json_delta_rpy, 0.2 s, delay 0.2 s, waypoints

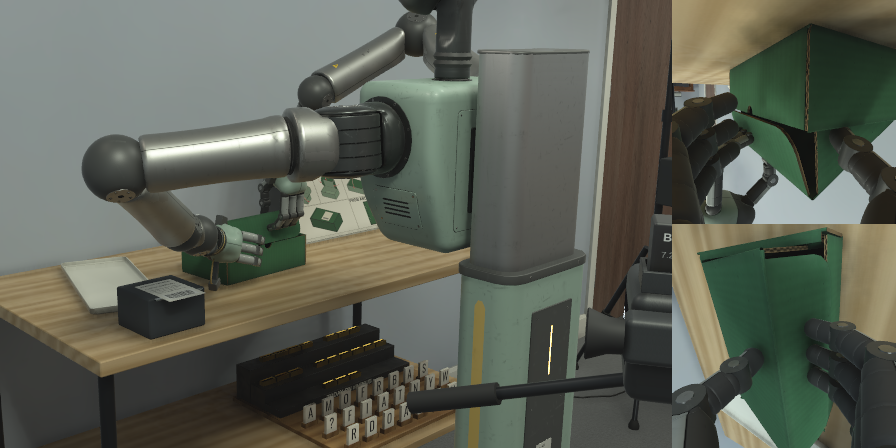R 567 -26 888, 47 2 -88, -88 -3 -47, 34, tips 0 -26 145, 23 25 146, 0 26 147, -23 27 146. L 533 102 841, 53 -78 -34, 84 54 6, 75, tips 0 47 145, 23 -45 146, 0 -45 146, -23 -45 147. Base. Camera -892 1175 1302, 70 -67 -22, -69 -72 1

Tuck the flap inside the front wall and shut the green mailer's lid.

{"right": {"position": {"x": 7.0, "y": 1.6, "z": 0.0}, "rotation": {"roll": 0.0, "pitch": 0.0, "yaw": -0.1}, "grip": 0.14, "thumb": {"thumb_x": 0.0, "thumb_y": 4.1, "thumb_z": -0.9}, "index": {"index_x": 0.0, "index_y": -1.0, "index_z": -0.2}, "middle": {"middle_x": 0.0, "middle_y": -4.0, "middle_z": -1.0}, "ring": {"ring_x": 0.0, "ring_y": -2.5, "ring_z": -0.6}}, "left": {"position": {"x": -2.5, "y": 1.9, "z": -17.4}, "rotation": {"roll": -0.4, "pitch": 3.9, "yaw": 0.2}, "grip": 0.58, "thumb": {"thumb_x": 0.0, "thumb_y": -0.4, "thumb_z": 0.2}, "index": {"index_x": 0.0, "index_y": -0.3, "index_z": 0.0}, "middle": {"middle_x": 0.0, "middle_y": -0.3, "middle_z": 0.0}, "ring": {"ring_x": 0.0, "ring_y": -0.3, "ring_z": 0.0}}, "base": {"forward": -0.4, "left": -0.3, "turn_left": 0.0}}
